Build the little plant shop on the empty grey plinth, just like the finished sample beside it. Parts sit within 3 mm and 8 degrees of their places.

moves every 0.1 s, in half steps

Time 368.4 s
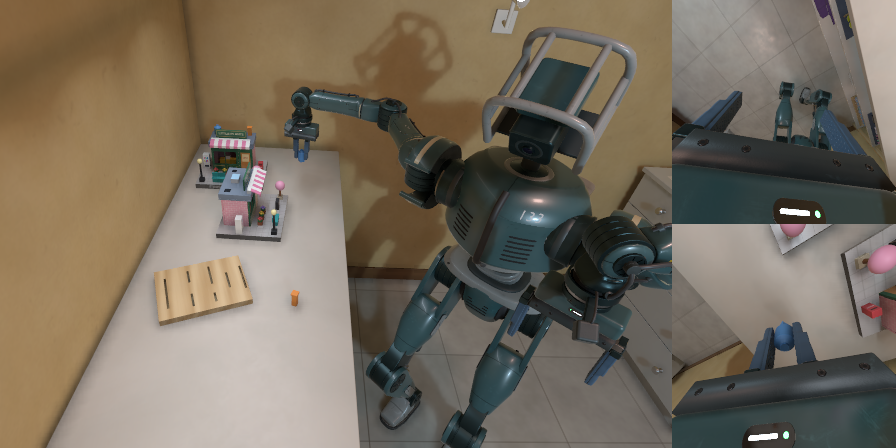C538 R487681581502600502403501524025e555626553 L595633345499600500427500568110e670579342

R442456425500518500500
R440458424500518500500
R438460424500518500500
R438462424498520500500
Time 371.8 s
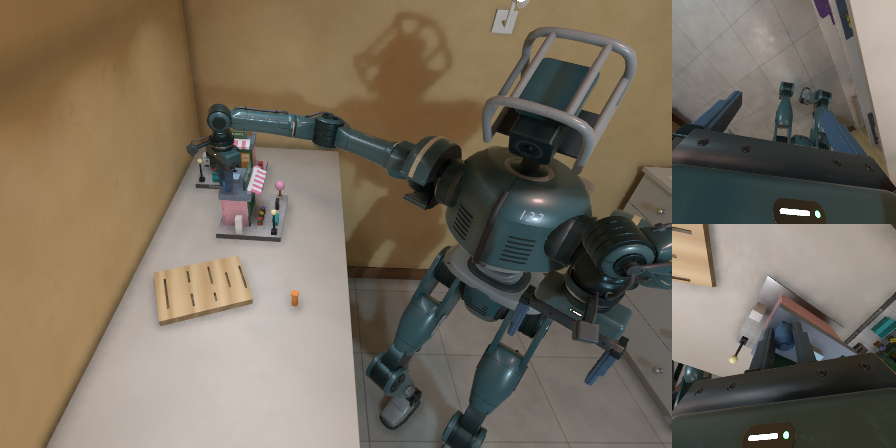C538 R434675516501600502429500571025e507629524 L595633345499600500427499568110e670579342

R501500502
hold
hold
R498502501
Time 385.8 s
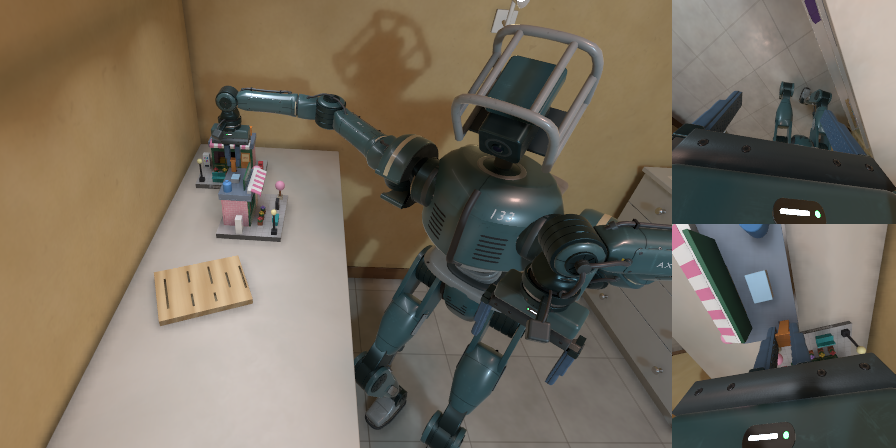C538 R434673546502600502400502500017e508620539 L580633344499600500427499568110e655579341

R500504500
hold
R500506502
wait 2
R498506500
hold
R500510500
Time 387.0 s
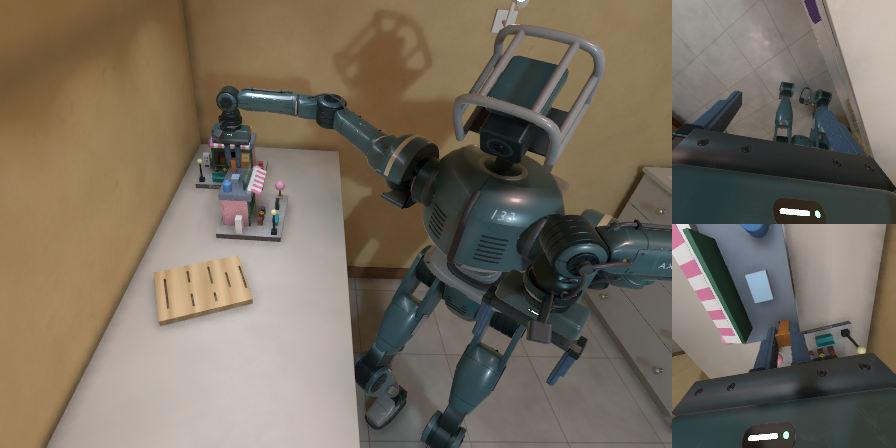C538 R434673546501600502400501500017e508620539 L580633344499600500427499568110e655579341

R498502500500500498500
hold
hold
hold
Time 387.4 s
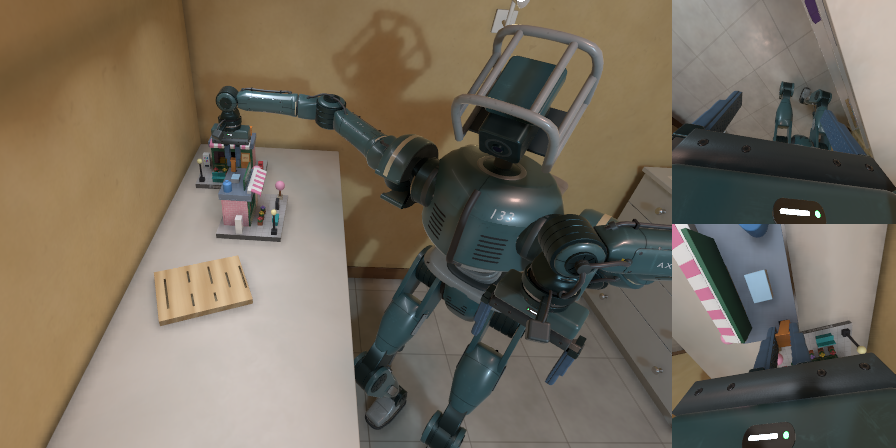C538 R434673546502600502400502500017e508620539 L580633344499600500427499568110e655579341

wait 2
R500502500
R502500500
R502500500502500499500
hold
R500502500500500500500
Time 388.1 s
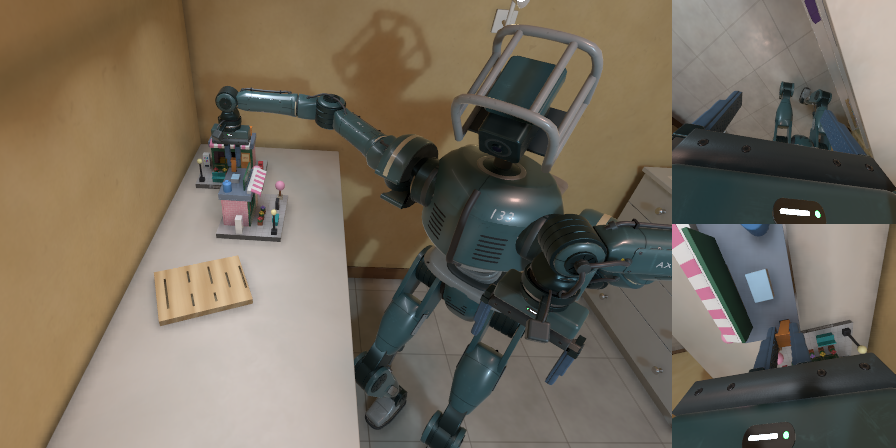C538 R434673546502600503400502500017e508620539 L580633344499600500427499568110e655579341

R498502500
hold
hold
R500502498
R500504498
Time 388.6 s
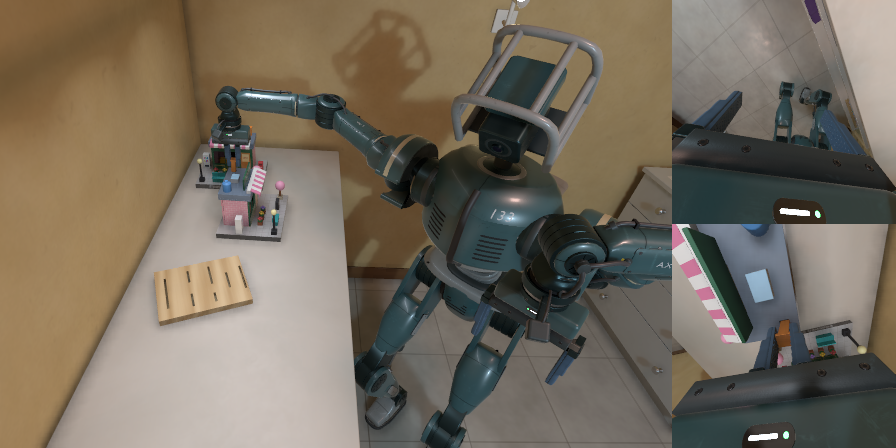C538 R434673546502600503400502500017e508620539 L580633344499600500427499568110e655579341

hold
R502504500
R500506500
hold
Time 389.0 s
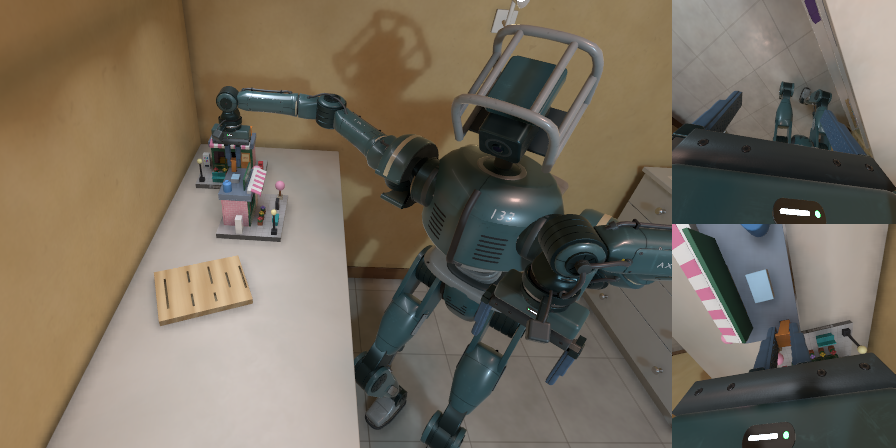C538 R434673546502600503400502500017e508620539 L580633344499600500427499568110e655579341

R498510500
R500514500
R500518500
R498502501500500500500
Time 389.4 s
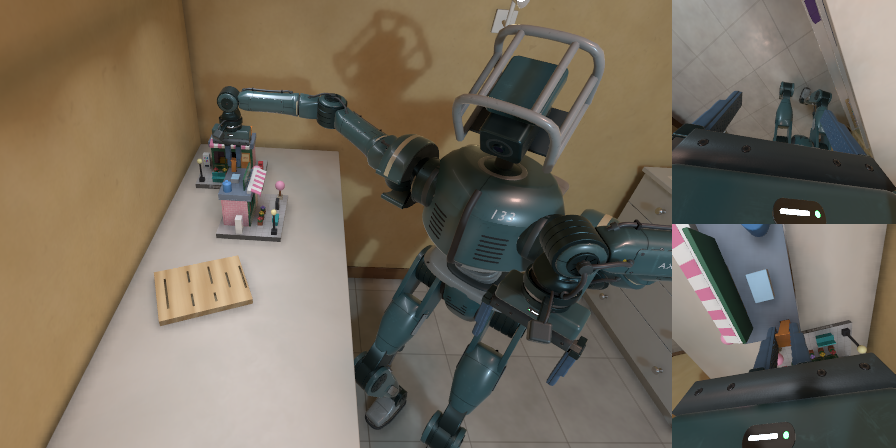C538 R434673546501600503400501500017e508620539 L580633344499600500427499568110e655579341

R498502500500500498500
hold
hold
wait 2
R500500500
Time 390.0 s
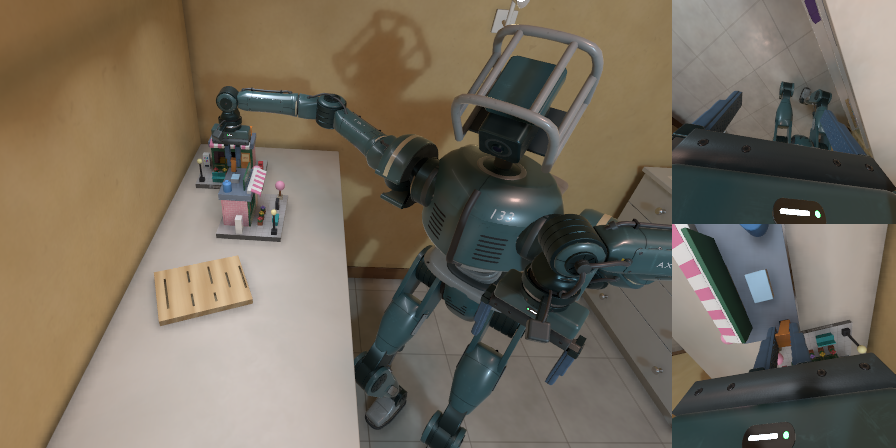C538 R434673546501600503400501501017e508620539 L580633344499600500427499568110e655579341

R500496500
R500494500
R500496500502498499500
hold
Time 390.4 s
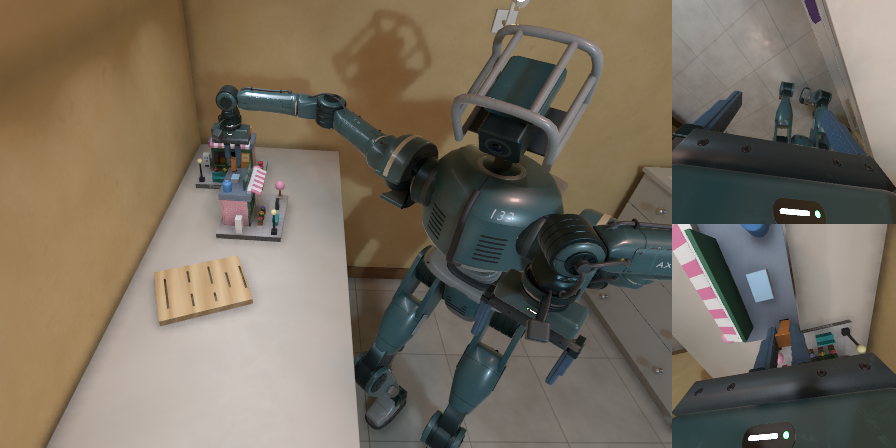C538 R434672546502600504400502500017e508620539 L580633344499600500427499568110e655579341

hold
hold
hold
R500500502500502502500
R498502501
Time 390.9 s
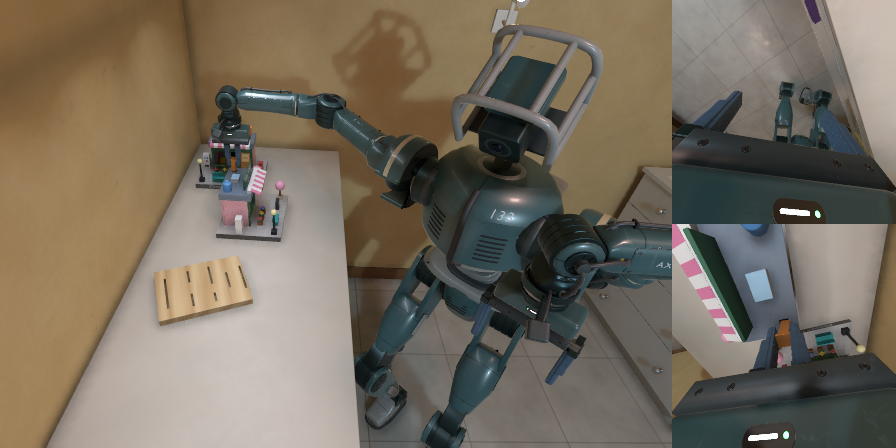C538 R434672546502600504400502500017e508620539 L580633344499600500427499568110e655579341

R498504500
hold
R500504500
hold
hold
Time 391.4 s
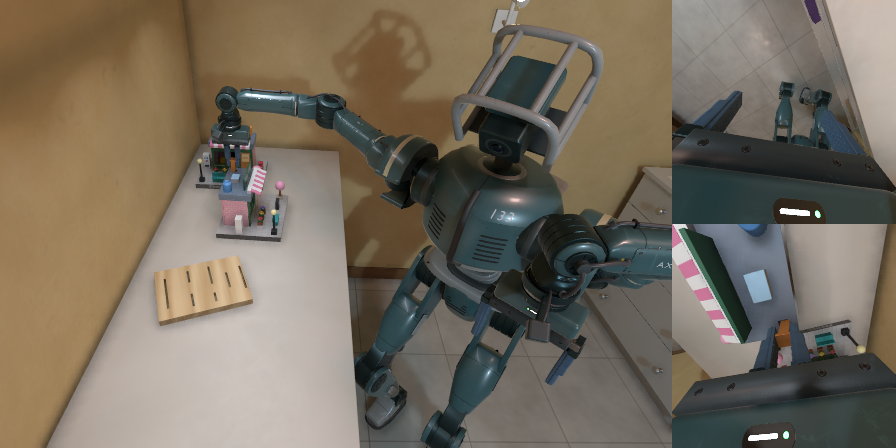C538 R434673546501600504400501500017e508620539 L580633344499600500427499568110e655579341

R498502500
hold
R500504498
R502504499
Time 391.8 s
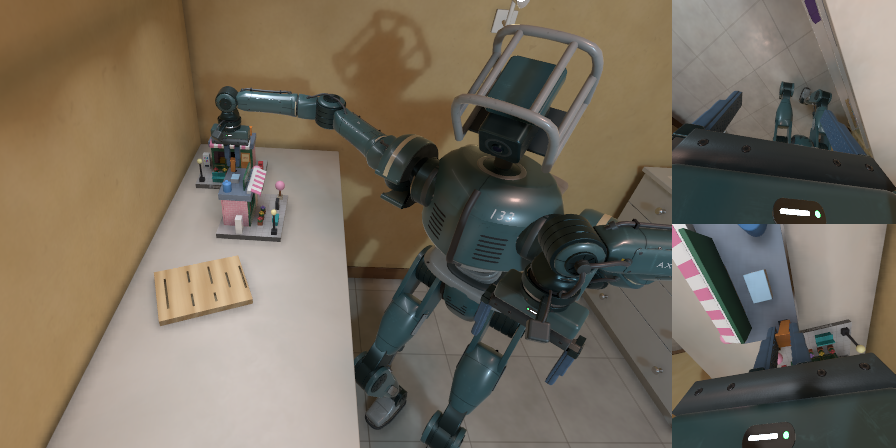C538 R434673546501600504400501501017e508620539 L580633344499600500427499568110e655579341

R504504499
R502504500
hold
R500506502
R498506501
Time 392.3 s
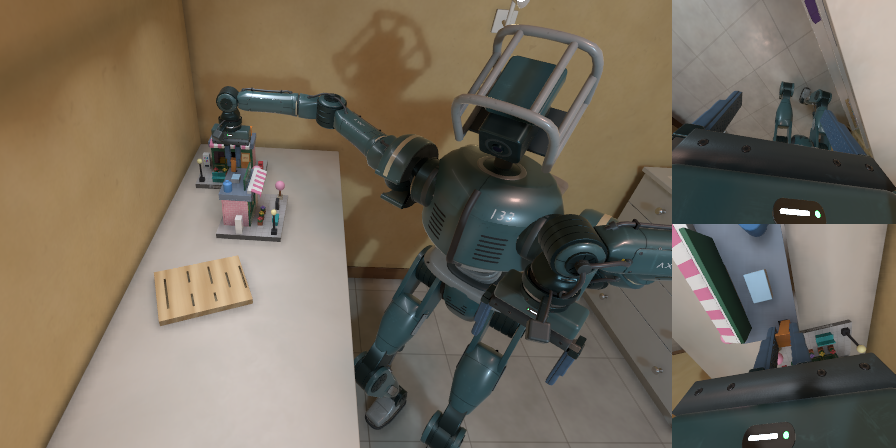C538 R434673546501600503400501500017e508620539 L580633344499600500427499568110e655579341

hold
R498510500
R500514500
R500518500
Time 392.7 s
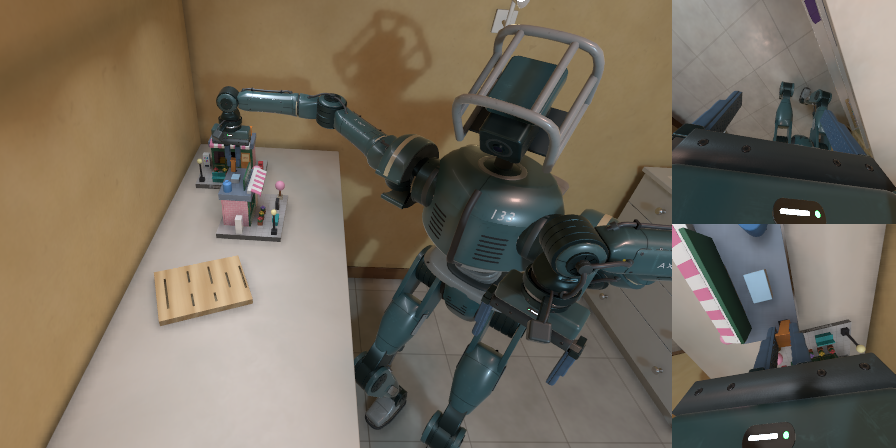C538 R434673546500600504400500501017e508620539 L580633344499600500427499568110e655579341

R498502501500500500500
R498502500500500498500
hold
hold
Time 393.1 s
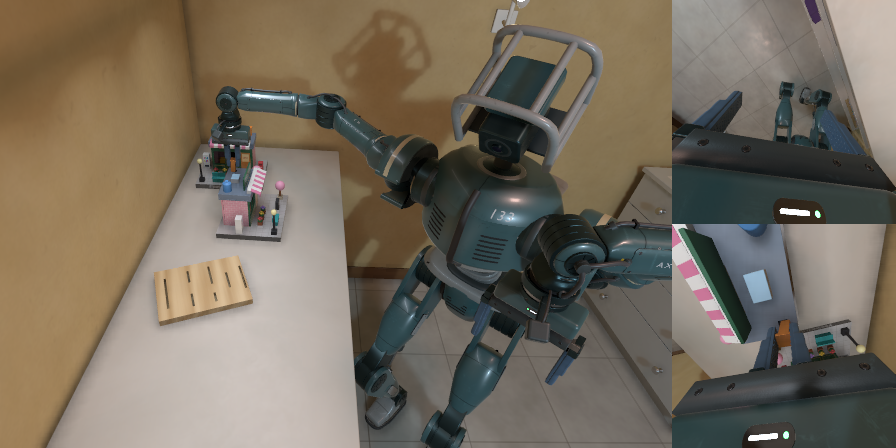C538 R434673546501600504400501501017e508620539 L580633344499600500427499568110e655579341

hold
hold
R502486500
R507468506
R527466525
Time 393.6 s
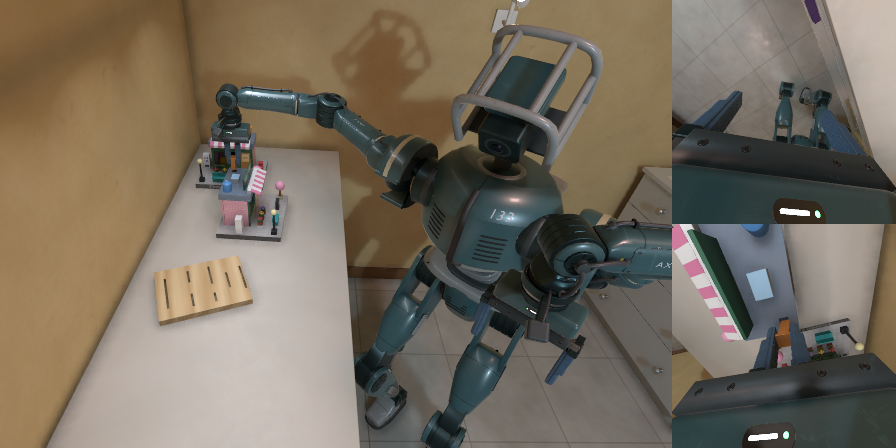C538 R434670546501600504400501501017e508620539 L580633344499600500427499568110e655579341

R549476544
R564488558500500500500
R571496564
R573500565
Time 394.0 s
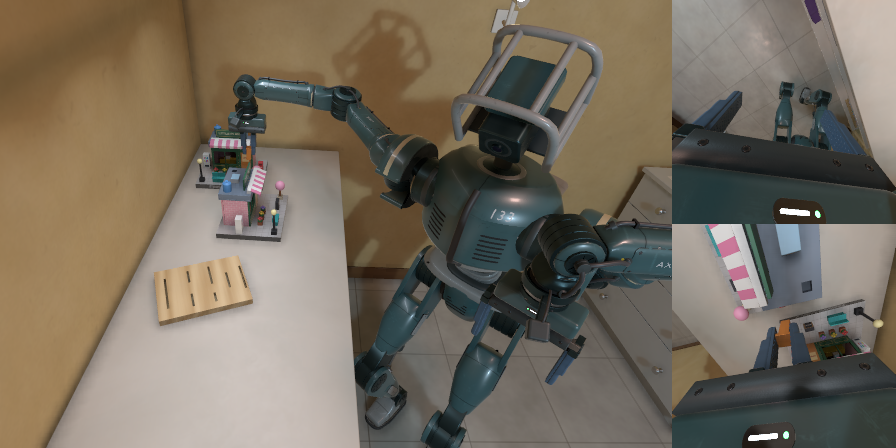C538 R447666557501600504400501501017e521615546 L580633344499600500427499568110e655579341

R573504565
R570514562502500499500
R559528555
R535556533
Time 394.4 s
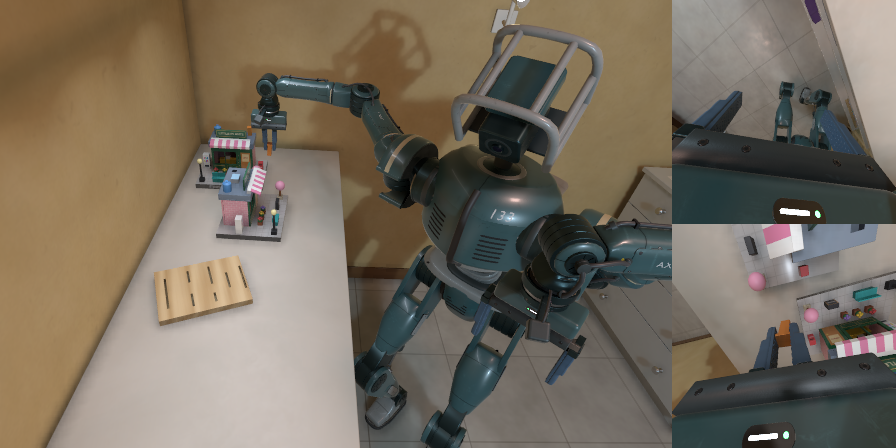C538 R462669570501600505400501501017e534615550 L580633344499600500427499568110e655579341

R512584511
R500598500
R498598500
R498592500
